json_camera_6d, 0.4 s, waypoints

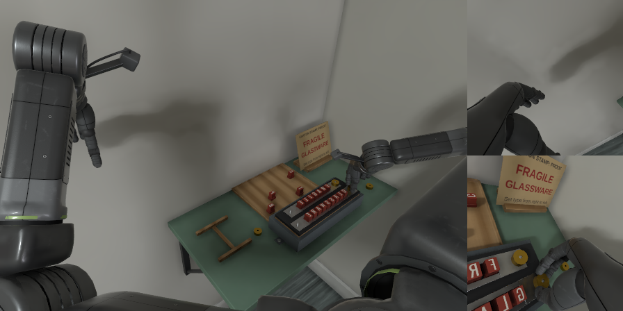R 398 102 969, 0 83 56, 24 -55 80, 16, tips 12 31 124, 24 60 125, 6 64 126, -10 43 56, -22 42 51. L -279 -16 547, 0 83 56, 61 44 -66, 96, tips 15 12 123, 21 -106 124, 4 -106 125, -13 -107 122, -28 -104 102. Base. Camera 704, 0 -83 -56
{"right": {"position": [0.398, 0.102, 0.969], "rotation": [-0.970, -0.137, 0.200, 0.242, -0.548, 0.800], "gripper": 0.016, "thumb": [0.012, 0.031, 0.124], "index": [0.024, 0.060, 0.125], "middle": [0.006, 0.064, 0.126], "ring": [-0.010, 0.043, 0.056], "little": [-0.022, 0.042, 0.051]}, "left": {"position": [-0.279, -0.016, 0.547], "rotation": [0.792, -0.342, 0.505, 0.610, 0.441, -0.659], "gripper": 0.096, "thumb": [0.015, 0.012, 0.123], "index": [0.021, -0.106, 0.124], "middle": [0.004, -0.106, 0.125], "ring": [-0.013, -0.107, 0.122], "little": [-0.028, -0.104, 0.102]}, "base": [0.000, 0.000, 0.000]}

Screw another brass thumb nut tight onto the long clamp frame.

{"right": {"position": [0.400, 0.100, 0.970], "rotation": [-0.968, -0.135, 0.212, 0.251, -0.543, 0.802], "gripper": 0.020, "thumb": [0.011, 0.028, 0.124], "index": [0.024, 0.062, 0.125], "middle": [0.006, 0.067, 0.126], "ring": [-0.011, 0.043, 0.055], "little": [-0.021, 0.041, 0.052]}, "left": {"position": [-0.279, -0.016, 0.547], "rotation": [0.792, -0.343, 0.504, 0.610, 0.441, -0.659], "gripper": 0.096, "thumb": [0.015, 0.012, 0.123], "index": [0.021, -0.106, 0.124], "middle": [0.004, -0.106, 0.125], "ring": [-0.013, -0.107, 0.122], "little": [-0.028, -0.104, 0.102]}, "base": [0.000, 0.000, 0.000]}
